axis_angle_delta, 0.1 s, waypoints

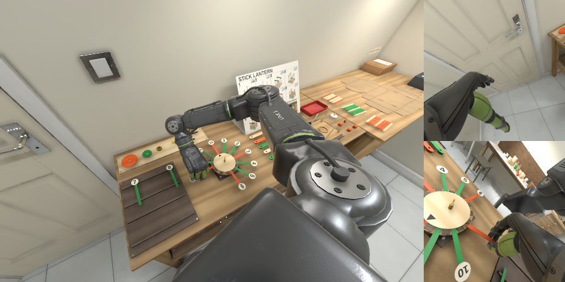R 357 -227 46, -6 8 -99, -100 1 6, 5, tips 15 36 125, 23 56 125, 7 56 125, -10 40 66, -21 39 60. L 325 494 344, 0 0 -100, -100 0 0, 96, tips 15 12 123, 21 -106 124, 4 -106 125, -13 -107 122, -28 -104 102. Base. Head -41 48. Camera 81 -50 606, 50 -44 -74, -66 -75 0

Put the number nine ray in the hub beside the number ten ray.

right position: -0.1 -0.2 -1.4; gripper: 0.0; thumb: 0.1 1.7 -0.6; index: -0.1 -0.7 -0.2; middle: -0.1 -0.7 -0.3; ring: 0.0 0.0 0.0; little: 0.0 0.0 0.0
left position: 0.0 0.0 0.0; rotation: 0.67 -0.74 0.07 0.1
base: 0.0 0.0 0.0
head: 0.4 0.0
